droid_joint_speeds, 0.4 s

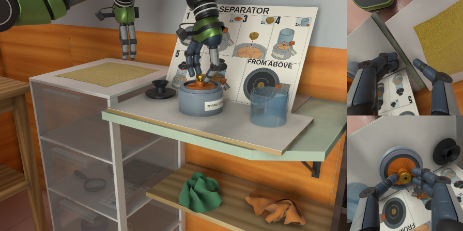R joints -24 45 40 -25 -97 -67, 660 18 110, -1 21 -98, -1 98 21, 28, tips 0 -23 145, 12 22 147, -12 22 146. L joints -2 15 93 -39 -96 -111, 573 273 137, 0 0 -100, 26 97 0, 32, tips 0 25 145, 12 -24 147, -12 -24 146. Torso joints 752. Camera 88 -741 354, 50 79 -35, 84 -54 -2

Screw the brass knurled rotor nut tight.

[0.02, -0.16, 0.30, 0.20, 0.80, -1.94, 0.78, 0.000, 0.000, 0.000, 0.000, 0.000, 0.000, 0.000, 0.000, 0.000, 0.00, 0.00, 0.00, 0.00, 0.00, 0.00, 0.74, 0.000, 0.000, 0.000, 0.000, 0.000, 0.000, 0.000, 0.000, 0.000, 0.000]
